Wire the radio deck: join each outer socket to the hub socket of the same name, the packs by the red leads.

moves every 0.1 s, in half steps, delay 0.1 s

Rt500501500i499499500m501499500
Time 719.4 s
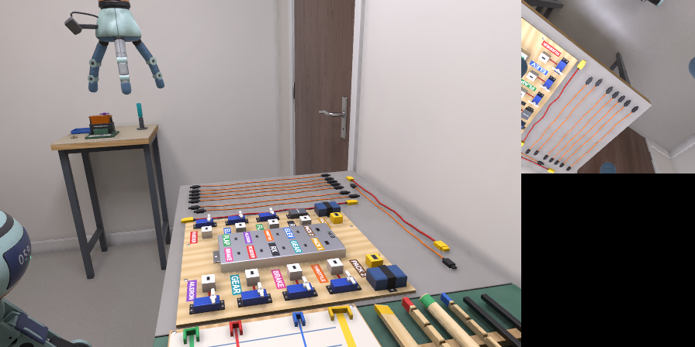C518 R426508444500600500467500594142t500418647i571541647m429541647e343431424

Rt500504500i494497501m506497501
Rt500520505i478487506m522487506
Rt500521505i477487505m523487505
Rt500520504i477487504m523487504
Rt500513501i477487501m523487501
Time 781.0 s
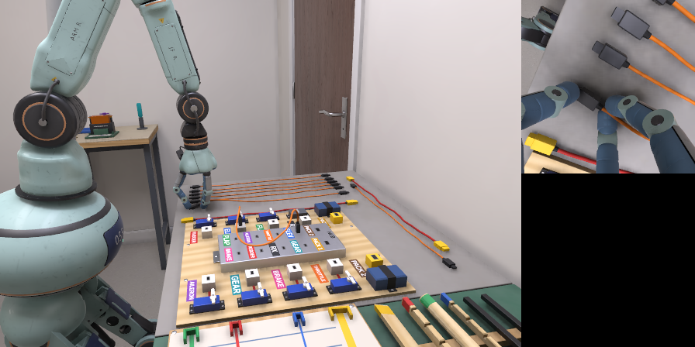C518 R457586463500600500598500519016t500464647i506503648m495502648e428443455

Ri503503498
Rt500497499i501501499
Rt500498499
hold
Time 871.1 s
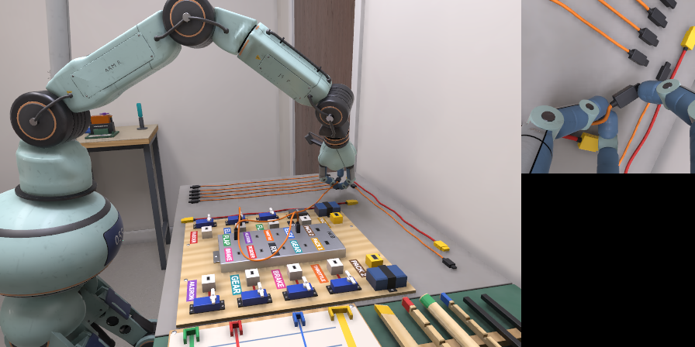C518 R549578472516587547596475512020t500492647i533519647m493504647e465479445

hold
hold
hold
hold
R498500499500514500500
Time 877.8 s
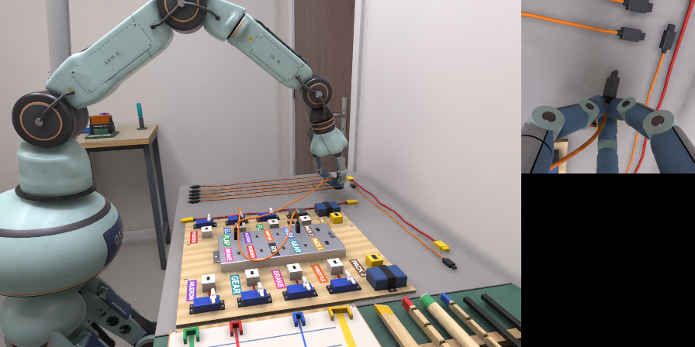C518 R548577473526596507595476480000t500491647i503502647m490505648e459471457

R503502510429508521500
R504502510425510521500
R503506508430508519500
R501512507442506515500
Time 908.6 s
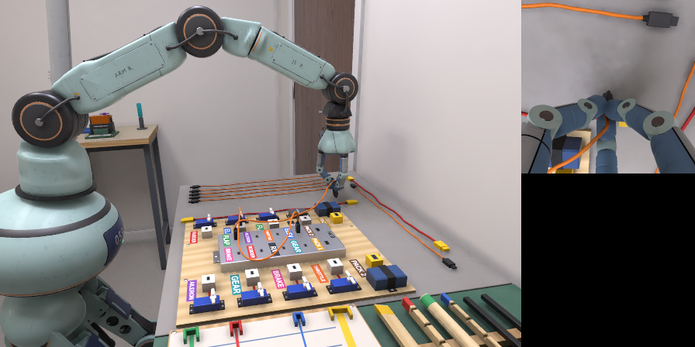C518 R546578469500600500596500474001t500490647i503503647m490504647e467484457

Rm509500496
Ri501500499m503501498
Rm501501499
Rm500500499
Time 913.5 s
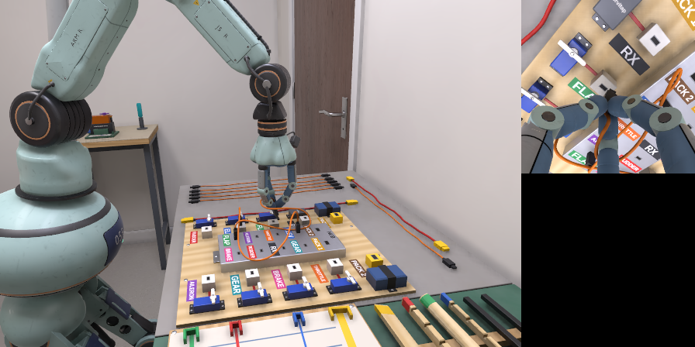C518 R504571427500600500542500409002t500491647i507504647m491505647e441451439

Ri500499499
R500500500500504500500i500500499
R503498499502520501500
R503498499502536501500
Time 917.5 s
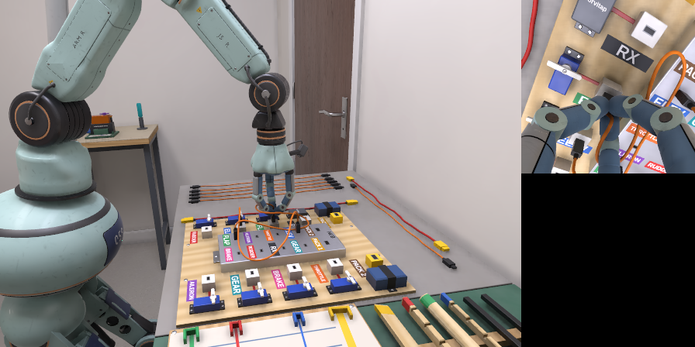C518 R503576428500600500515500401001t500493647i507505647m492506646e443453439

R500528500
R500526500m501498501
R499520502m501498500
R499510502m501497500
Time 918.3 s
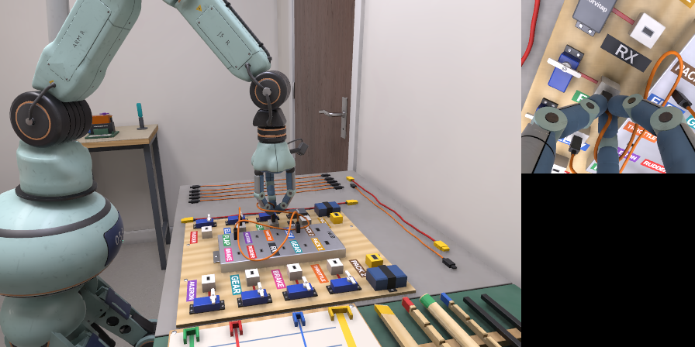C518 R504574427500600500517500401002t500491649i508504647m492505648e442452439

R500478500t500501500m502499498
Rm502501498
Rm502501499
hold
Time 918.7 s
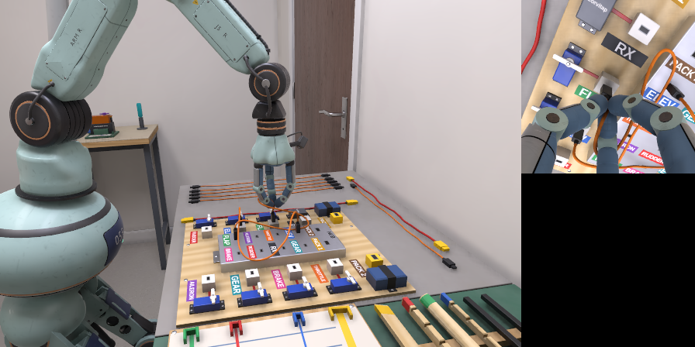C518 R504571427500600500517500401002t500491649i508504647m492505647e440451439

hold
Rt500491498i509506499m490505499
Rt500488498
Rt500484500i513508502m488507501
Rt500478502i517509504m484509503
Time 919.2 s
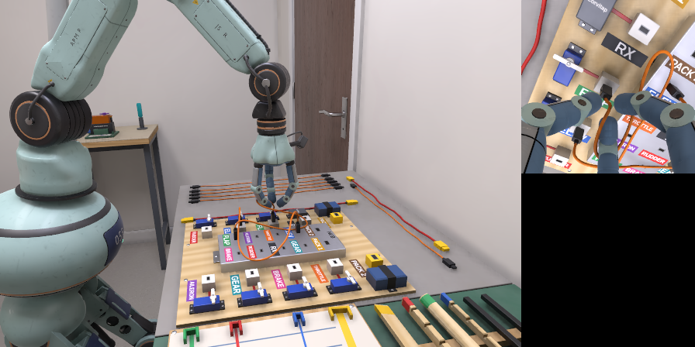C518 R504571427500600500517500401018t500483647i514509646m485509647e440451439

Rt500475502i518510503m483510503
R500500500t500475500i516509501m484509501
Rt500476498i515509500m484509500
Rt500481497i516509499m485509499
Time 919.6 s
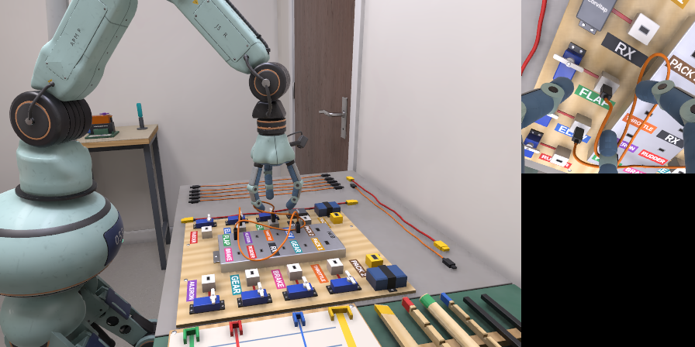C518 R504571427500600500517500401065t500454649i533519649m468519649e440451439

Rt500488498i516509498m484509498
Ri514508497m485508497
hold
hold
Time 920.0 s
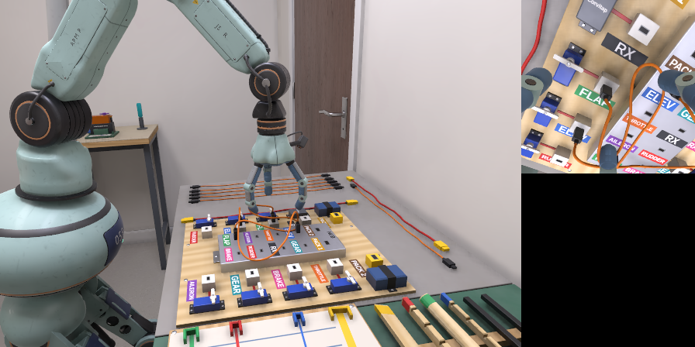C518 R504571427500600500517500401101t500439647i550529647m451528648e440451439

hold
hold
Rm498501500
R498500499
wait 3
R500472500
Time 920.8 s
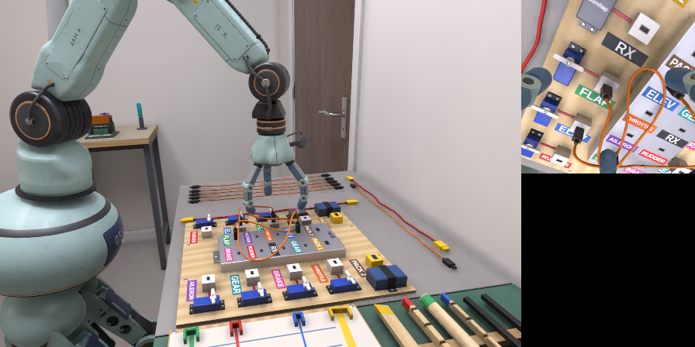C518 R503571427500600500517500401106t500439647i553531646m448530647e440451439

R500442500
R500416500
R501400498
R501392498
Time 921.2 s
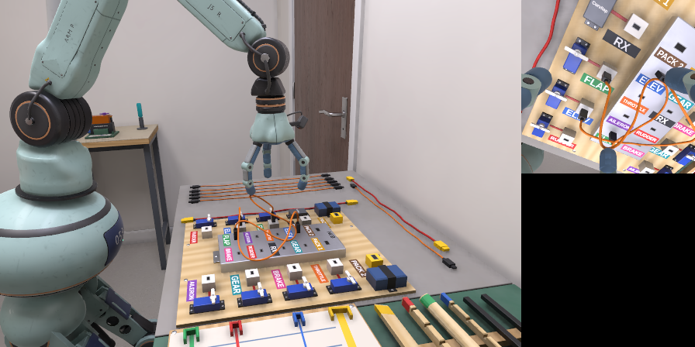C518 R503557427500600500517500401106t500439647i553531646m448530647e435446440

R500398500
R502416501
R502442501
R501472498
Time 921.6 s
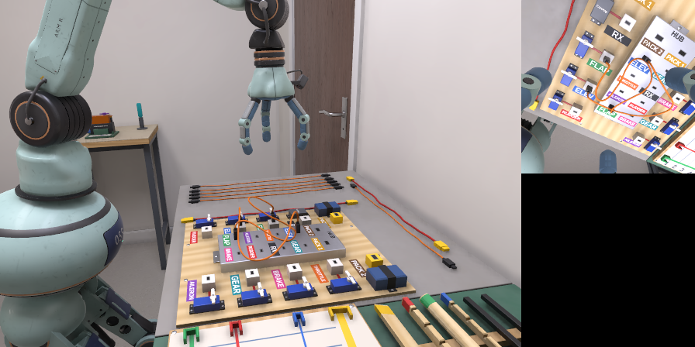C518 R503537427500600500517500401107t500439647i553531646m447531647e425441441

R501492498
hold
hold
R479510520500482500500t500507500i494497500m505497500
R458518541500462500500t500513500i489494500m510494500
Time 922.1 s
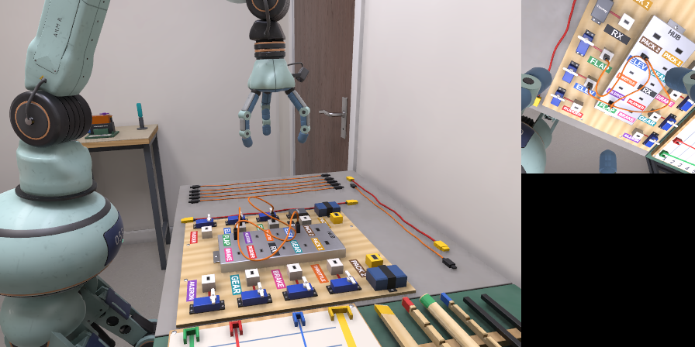C518 R503535427500600500517500401107t500439647i553531646m447531647e424441442

R440524558500448500500i489494500m510494500
R435526566499440502500i489494500m510494500
R431528569501436503500t500503500i490494500m510494500
R431532569501436503500t500503500i490494500m511494500
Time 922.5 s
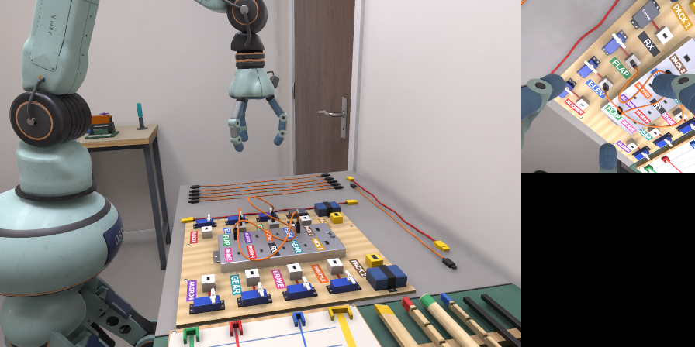C518 R492540438500600499550500414083t500451647i542525646m457525647e416437445

R433540564502440501500t500509500i496497500m504498500
R436548563501442503500t500510500i496498500m505498500
R440556558501446503500t500509498i489493497m511494497
R443564555504448501500t500504500i498499500m503499500
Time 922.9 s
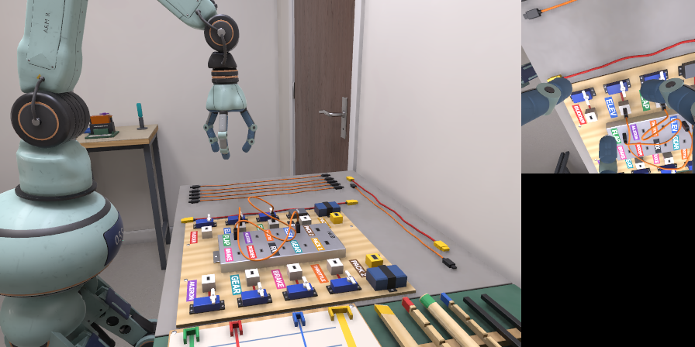C518 R477548452499600499584500446065t500459647i535520646m465520647e409434448

R443566555504450501500t500512497i486492496m514492496
R443566555501450503500t500500501i504502501m496502501
R444564553501450503500
R447562552502452501500
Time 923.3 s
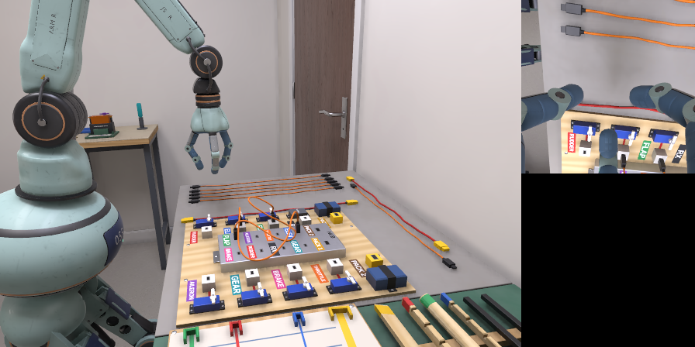C518 R465563464498600499598502482044t500468645i525514644m475515645e411435450

R458558541502462501500
R475548524502478501500
R489530511502490501500
R497508503
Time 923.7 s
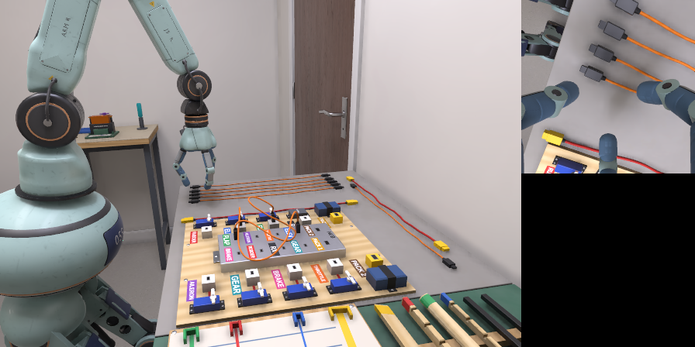C518 R456575473498600499599502510058t500463647i532518646m468519646e418438455

hold
hold
Ri491495500m509495500
Ri491495503m509495503
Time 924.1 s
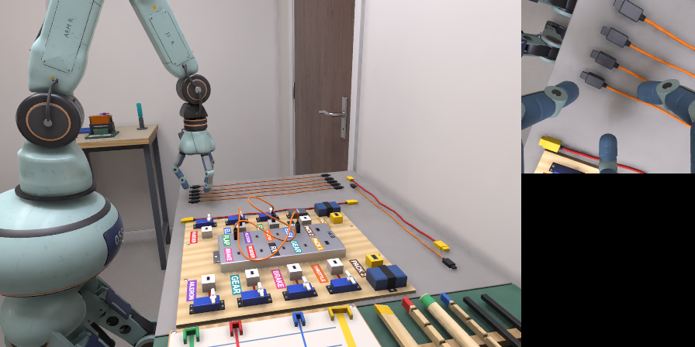C518 R455576473497600499599503511058t500463647i532518646m468519646e418438456

Ri491495503m509494503
Ri489494501m511494501
Ri487493498m514492498
hold
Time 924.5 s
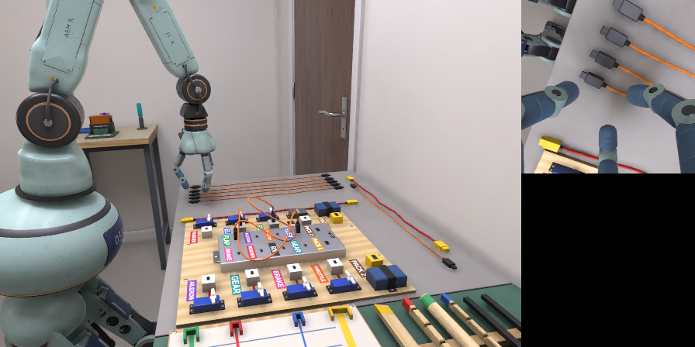C518 R455576473497600499599503511044t500463647i523513649m477513649e418438456

Rm507496498
hold
hold
R499520502501492498500
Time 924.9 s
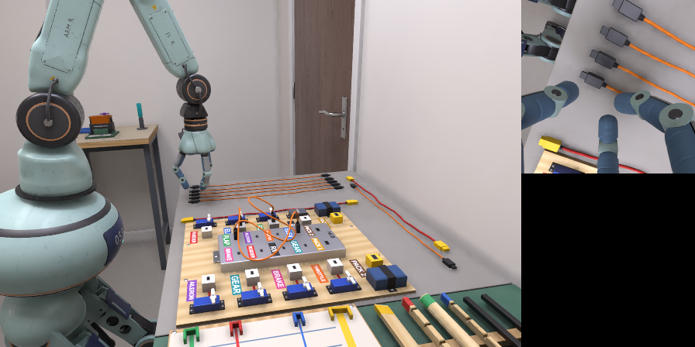C518 R455576473497600499599503511028t500463647i513507647m488507647e418438456

R497538503501486496500
R497540503501488496500
R499532502
R500526500501498498500
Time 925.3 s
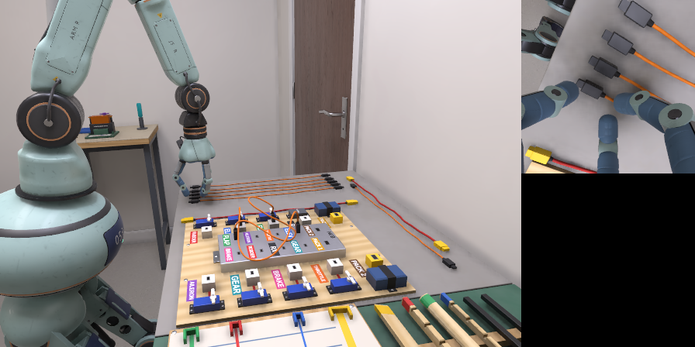C518 R455583474499600500598501518027t500463647i512507647m488507647e423441458

R500522500
hold
R500504500
hold
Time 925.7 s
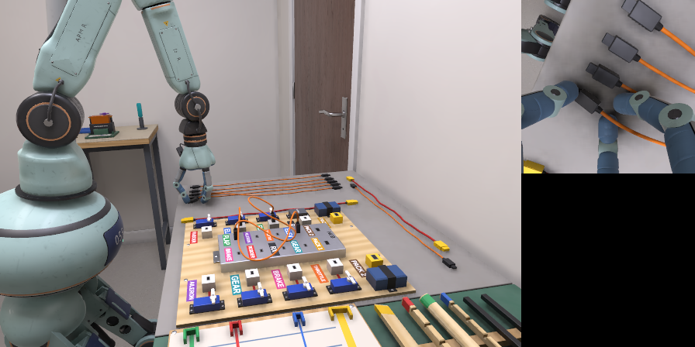C518 R455587474500600500598500519027t500462647i512507646m488507646e427443460

Ri499499501
Rt500501499i493496500m505497500
Ri491494500m510495500
Rt500502499i491494499m508496500
Ri490495499m503498500
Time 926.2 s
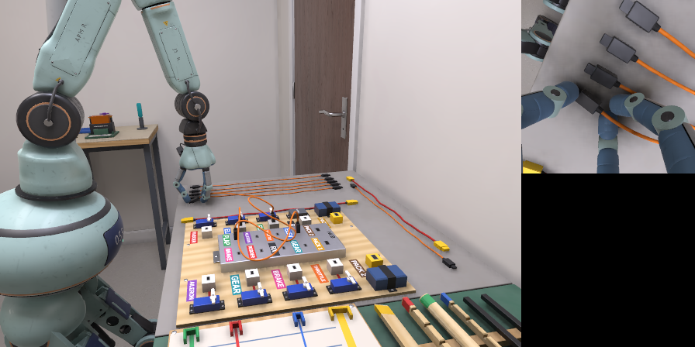C518 R455586474500600501598499519020t500463646i508504647m493504647e427443460

Rt500500501i490495498m501500499
Rt500499501i492498497m499500498
Rt500499502i495500496m500501499
Rt500500501i504505499
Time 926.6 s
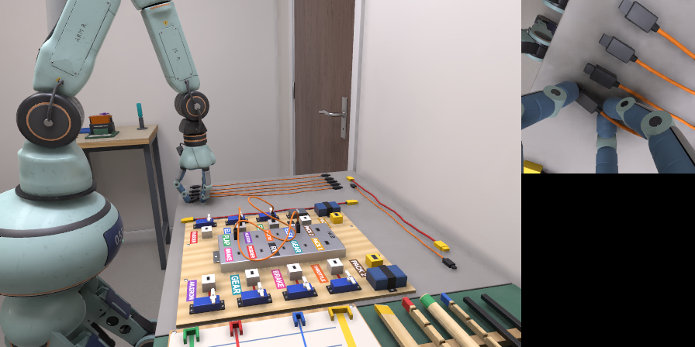C518 R455586474501600501598499519017t500463647i503501647m492503647e427443460

Ri505505500
Ri502502500
Rt500499499m502500500
Ri500498500m503500500
Rm504500500
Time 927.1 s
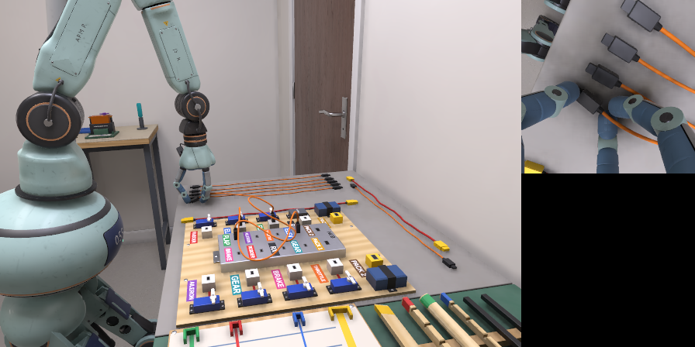C518 R455587474500600500598500519020t500463646i507505647m493504647e427443460

R500502500499498502500t500499499i499497500
R502492501496498509500m504501499
R504480500494496521500t500500501i498498499
R508472501490494541500t500500501i498500499m500500499
R510472502486490557500i499501499m499500500
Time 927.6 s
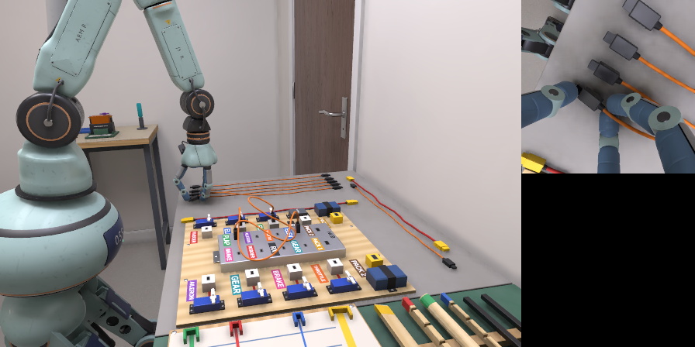C518 R455585474493600498598508520019t500462646i508503647m495504647e427443460

R511476504488490556500m498500500
R509480504490492546500
R504488501494496526500i499501500
R500496500498500510500
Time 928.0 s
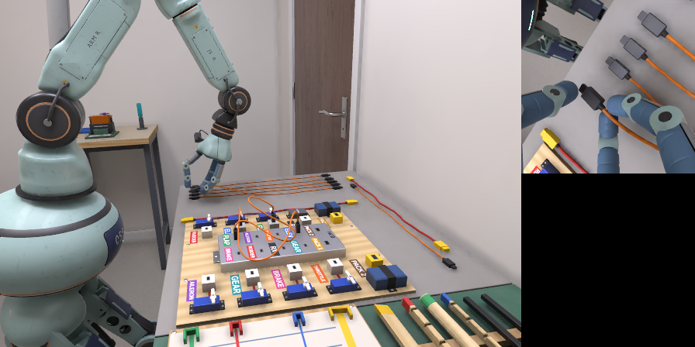C518 R456578474457589488586545524020t500462646i508503647m493504647e438451463

hold
hold
hold
hold
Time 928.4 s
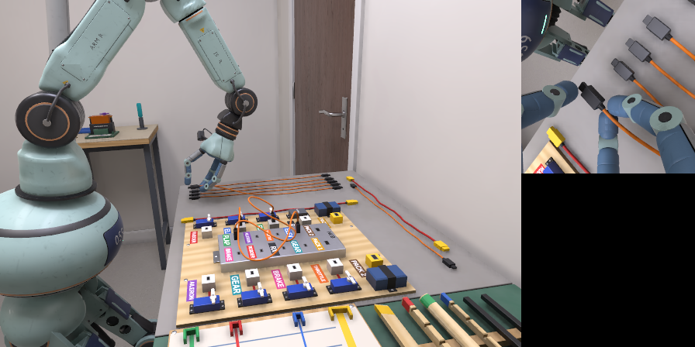C518 R456578474453587487584549524021t500462647i507504647m492505647e440452463

hold
hold
hold
Rt500517500
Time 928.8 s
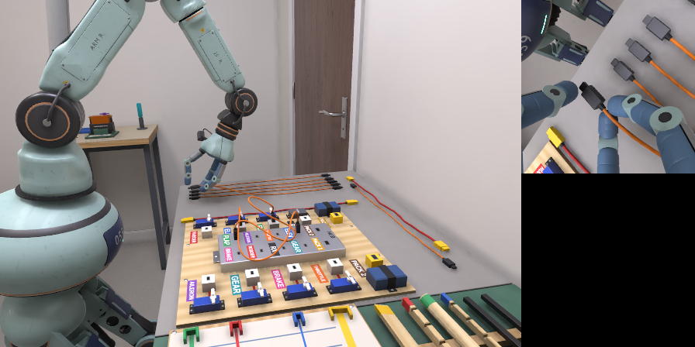C518 R456578474453587487584549524021t500462647i507504647m492505647e440452463

Rt500513504
Rt500513503
Rt500517500
Rt500517497
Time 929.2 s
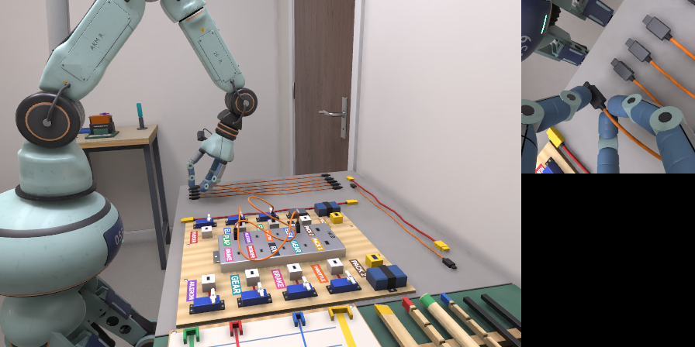C518 R456578474453587487584549524012t500475650i507504647m492505647e440452463

hold
Rt500511497
Rt500511495i499498499
Rt500511495m502498499
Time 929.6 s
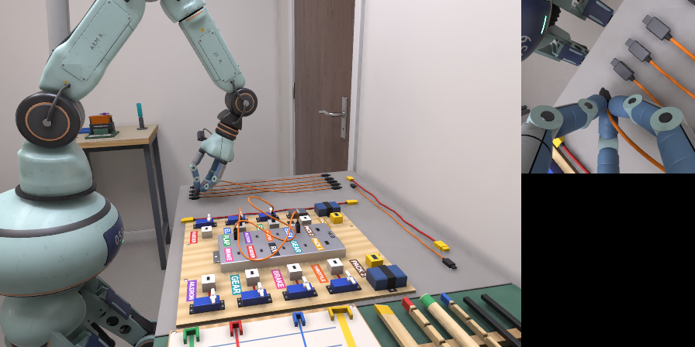C518 R456578474453587487584549524002t500491647i507505647m492505647e440452463

Rt500509495i498496498m502497499
Rt500508495i498494498m503496499
Rt500506495i497492497m504495498
R501496498t500505495i497490497m504495498
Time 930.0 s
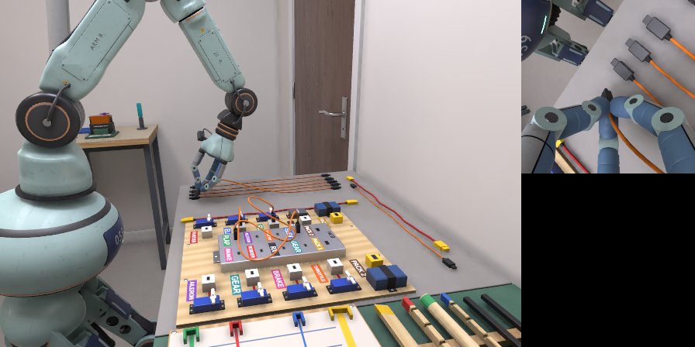C518 R456578474453587487584549524001t500493647i507506647m492505647e440452463

R504472491501500498500
R509444482500502496500
R516426465499504491500
R524418451500504489500
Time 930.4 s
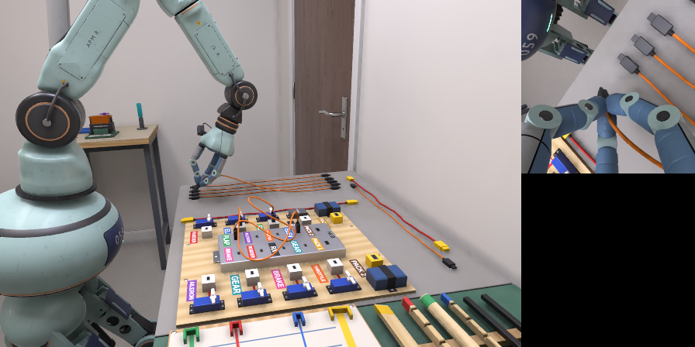C518 R457572472455588487585547523000t500491646i508501647m493503647e436449461

R534426436501506487500
R541444426500508485500
R544468417500508483500
R547486411501510481500
